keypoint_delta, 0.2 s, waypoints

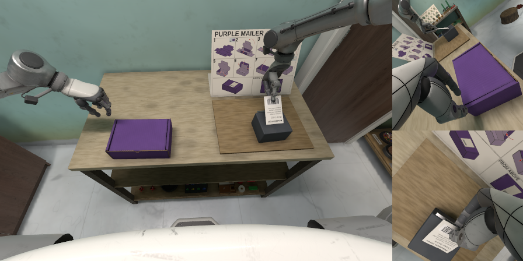R 308 509 491, 10 65 -76, -9 76 64, 0, tips 17 41 133, 19 53 134, 7 49 68, -11 46 60. L -353 504 411, 5 100 0, -99 5 -10, 11, tips 15 -31 135, 17 -70 135, 7 -47 80, -11 -44 71. Base. Head -3 56. Camera 1472, 0 83 55, 100 0 0

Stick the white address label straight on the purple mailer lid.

R499470496502496498501503504t500510497i501492496m500500500r500499501 L500500500495500499504500500t500500500i500500500m500500500r500500500 B500500500 E500499
